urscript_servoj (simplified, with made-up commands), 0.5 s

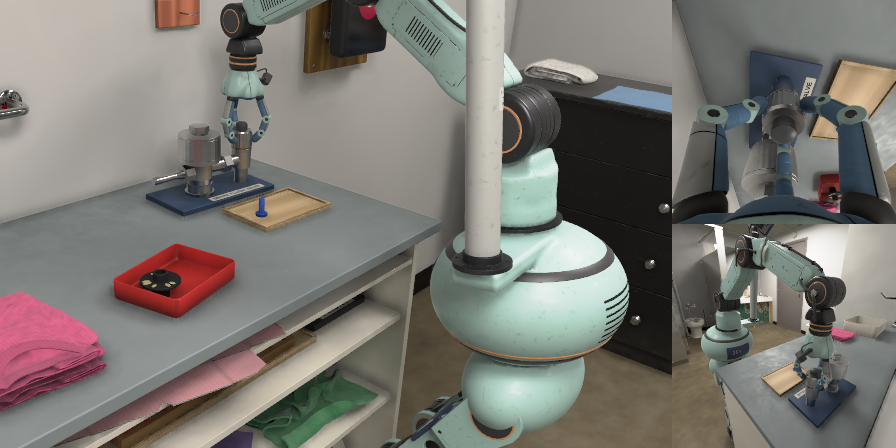R joints 1 43 65 1 64 -158, 613 -3 123, -1 1 -100, -92 39 1, 41, tips 0 -29 146, 25 15 146, -24 14 145. Torso joints 268. Base. Camera -522 1158 607, 55 -74 -39, -79 -61 7
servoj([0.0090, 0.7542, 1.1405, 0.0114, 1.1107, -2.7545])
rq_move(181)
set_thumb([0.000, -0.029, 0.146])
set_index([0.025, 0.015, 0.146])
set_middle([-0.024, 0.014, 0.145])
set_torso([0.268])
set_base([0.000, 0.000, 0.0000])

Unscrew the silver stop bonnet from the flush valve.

servoj([0.0078, 0.7537, 1.1409, 0.0088, 1.1091, -2.3045])
rq_move(167)
set_thumb([0.000, -0.032, 0.146])
set_index([0.028, 0.017, 0.146])
set_middle([-0.028, 0.016, 0.146])
